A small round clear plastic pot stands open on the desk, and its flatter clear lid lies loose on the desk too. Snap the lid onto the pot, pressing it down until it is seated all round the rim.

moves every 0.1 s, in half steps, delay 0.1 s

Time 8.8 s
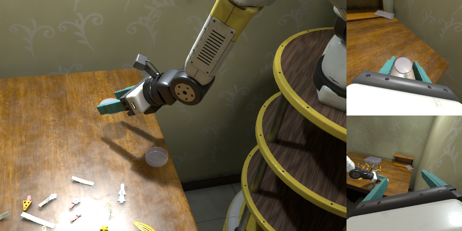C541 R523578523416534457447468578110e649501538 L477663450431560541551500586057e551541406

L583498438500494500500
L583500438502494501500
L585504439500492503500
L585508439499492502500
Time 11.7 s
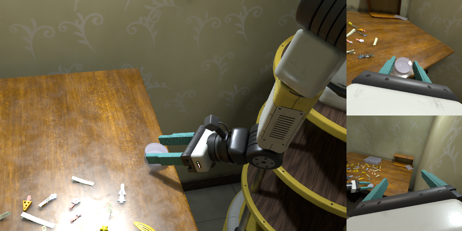C541 R523578523416534457447468579110e649501538 L504674424419548535540500592057e564557380

L500506500492500481500
L502506501492500484500
L502502501
hold
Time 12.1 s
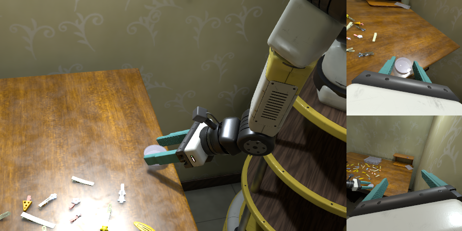C541 R523578523416534457447468579110e649501538 L504675424427560532540500592057e562549387

hold
hold
hold
L502498501
hold
L502498501
hold
L502498501
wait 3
L502498501500500500510
L502498501500500500507
hold
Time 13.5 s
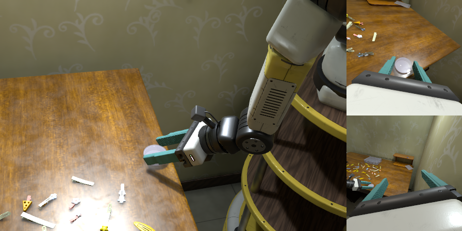C541 R523578523416534457447468579110e649501538 L503675424427560532540500592057e561548388

hold
L504494501
L504486501
L504484501
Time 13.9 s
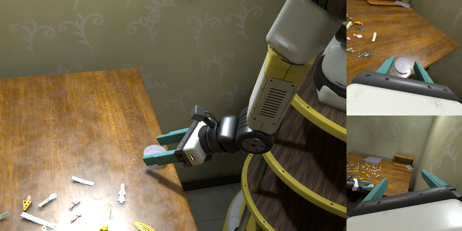C541 R523578523416534457447468579110e649501538 L503675424427560532540500592064e561548388

L503488502
L502492501500500500468
L502496501
L503500500
